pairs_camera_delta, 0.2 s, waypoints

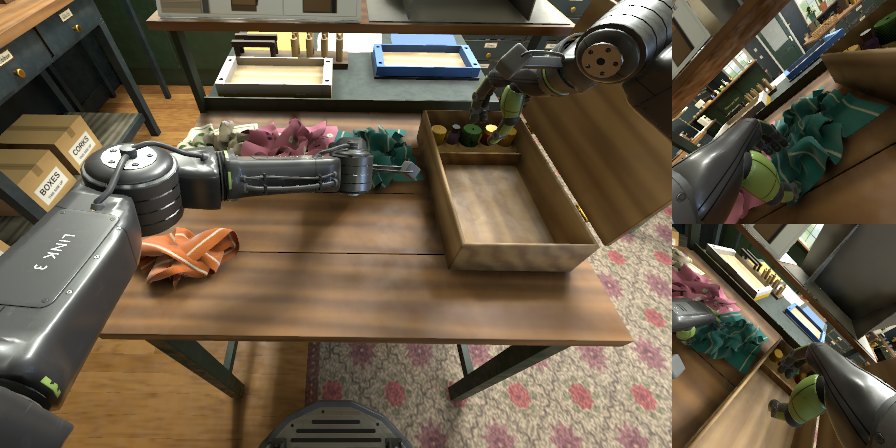R 259 -167 533, -2 54 84, -16 -83 53, 40, tips 15 19 124, 24 75 125, 6 74 125, -9 40 66, -21 39 60. L 41 -119 716, -1 33 95, -2 95 -33, 55, tips 15 -12 124, 21 -82 126, 4 -82 125, -12 -83 122, -27 -84 109. Base. Head 0 52. Camera 521, 1 -61 -79

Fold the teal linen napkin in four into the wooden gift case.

R: position x=+0 y=+1 z=+0 grip=+1 thumb thumb_x=-1 thumb_y=-1 thumb_z=+0 index index_x=+0 index_y=+0 index_z=+0 middle middle_x=+0 middle_y=+0 middle_z=+0 little little_x=-1 little_y=+0 little_z=+0 | L: position x=+0 y=+3 z=+4 rotation rx=-0.4 ry=+0.0 rz=+0.1 grip=+1 thumb thumb_x=+0 thumb_y=+0 thumb_z=+0 index index_x=+0 index_y=+0 index_z=+0 middle middle_x=+0 middle_y=+0 middle_z=+0 ring ring_x=+0 ring_y=+1 ring_z=+0 little little_x=+0 little_y=+0 little_z=+0 | base forward=+0 left=+0 turn_left=+0.0
